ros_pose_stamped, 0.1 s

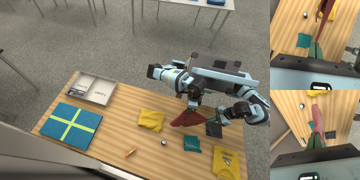R 482 -124 364, 17 14 -98, -98 -2 -17, 2. L 467 28 271, 16 -49 -86, -98 -17 -8, 2. Base. Camera 908 -321 1136, -51 -19 -84, -32 95 -2
right_pose: {position: {x: 0.4818, y: -0.1244, z: 0.3640}, orientation: {x: -0.713, y: 0.692, z: -0.012, w: 0.110}}
right_gripper: {position: 0.0019}
left_pose: {position: {x: 0.4668, y: 0.0276, z: 0.2709}, orientation: {x: 0.730, y: -0.630, z: 0.227, w: 0.138}}
left_gripper: {position: 0.0019}
base: {forward: 0.0000, left: 0.0000, turn_left: 0.000}

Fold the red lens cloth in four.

right_pose: {position: {x: 0.4739, y: -0.1302, z: 0.3571}, orientation: {x: -0.698, y: 0.709, z: -0.011, w: 0.100}}
right_gripper: {position: 0.0000}
left_pose: {position: {x: 0.4629, y: 0.0334, z: 0.2835}, orientation: {x: 0.728, y: -0.652, z: 0.189, w: 0.099}}
left_gripper: {position: 0.0010}
base: {forward: -0.0001, left: 0.0001, turn_left: 0.000}
